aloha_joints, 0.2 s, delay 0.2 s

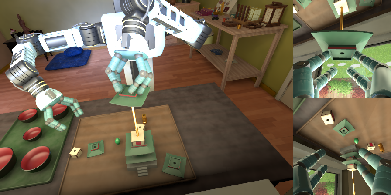R joints 91 84 -92 107 112 -57 -129, 500 -304 170, 36 50 -79, -82 58 0, 64, tips 18 -40 131, 19 40 131, -19 40 131, -19 -39 131. L joints 91 2 -58 69 56 -89 -56, 610 -66 345, 56 -26 -79, 42 91 0, 41, tips 18 28 131, 19 -29 132, -19 -18 129, -19 18 129. Torso joints 593. Base. Camera 943 -47 567, -78 6 -62, 14 99 -8
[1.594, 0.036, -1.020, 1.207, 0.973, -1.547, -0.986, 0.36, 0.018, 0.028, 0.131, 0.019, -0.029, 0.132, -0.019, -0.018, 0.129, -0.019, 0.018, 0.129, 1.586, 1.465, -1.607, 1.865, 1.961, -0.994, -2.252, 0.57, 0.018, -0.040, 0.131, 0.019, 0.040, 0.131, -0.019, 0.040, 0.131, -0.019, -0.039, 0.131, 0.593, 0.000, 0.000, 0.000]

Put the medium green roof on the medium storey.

[1.565, 0.045, -1.033, 1.237, 0.958, -1.534, -0.968, 0.23, 0.018, 0.022, 0.130, 0.019, -0.018, 0.128, -0.019, -0.017, 0.129, -0.019, 0.017, 0.129, 1.586, 1.465, -1.607, 1.865, 1.961, -0.994, -2.252, 0.57, 0.018, -0.040, 0.131, 0.019, 0.039, 0.131, -0.019, 0.039, 0.131, -0.019, -0.039, 0.131, 0.593, 0.000, 0.000, 0.000]
